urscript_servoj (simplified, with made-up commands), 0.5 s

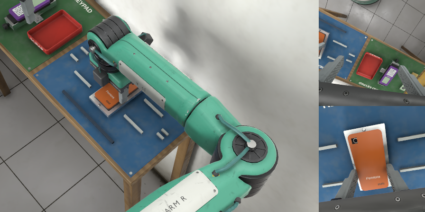R joints 84 26 -92 99 -97 86 90, 570 -61 33, 1 0 -100, -30 -96 0, 57. L joints 105 42 -88 109 104 -98 67, 532 176 232, 0 0 -100, 0 100 0, 110. Torso joints 548. Camera 122 -379 919, 46 19 -87, 48 -87 6
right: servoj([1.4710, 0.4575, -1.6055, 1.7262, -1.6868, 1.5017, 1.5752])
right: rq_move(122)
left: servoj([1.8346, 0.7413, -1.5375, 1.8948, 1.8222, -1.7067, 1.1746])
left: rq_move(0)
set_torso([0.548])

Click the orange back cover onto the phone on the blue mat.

right: servoj([1.4649, 0.4574, -1.6089, 1.7269, -1.6923, 1.4974, 1.5759])
right: rq_move(137)
